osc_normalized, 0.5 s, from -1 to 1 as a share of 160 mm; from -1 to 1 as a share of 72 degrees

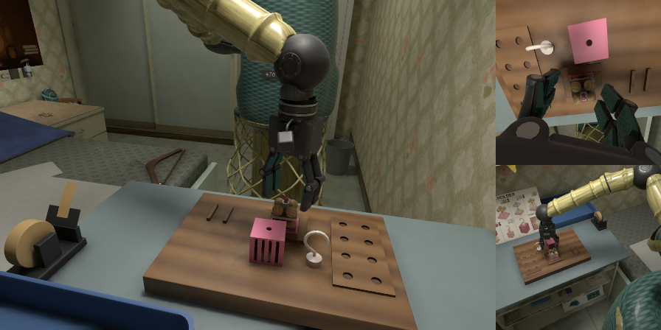R 715 172 134, 0 0 -100, -33 -94 0, 70. Camera 1222 244 417, -87 -27 -41, -30 95 2

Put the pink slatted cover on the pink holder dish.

[0.331, -0.101, -0.016, 0.005, -0.001, 0.265, -0.24]
